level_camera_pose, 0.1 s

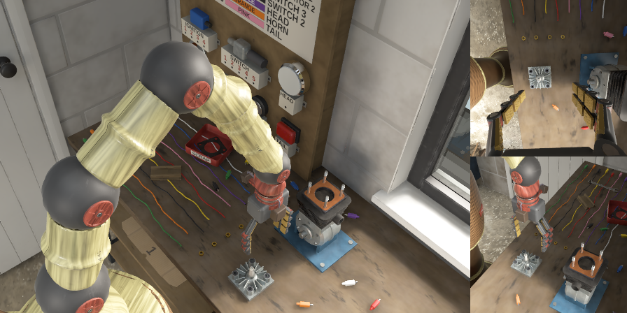R 94 1125 766, 0 100 0, 77 0 64, 104. Base. Camera 1306, 1 73 68, 100 -2 0
R523781442500600500577500564104 B500500500

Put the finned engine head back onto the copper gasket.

R519794438500600500577500564104
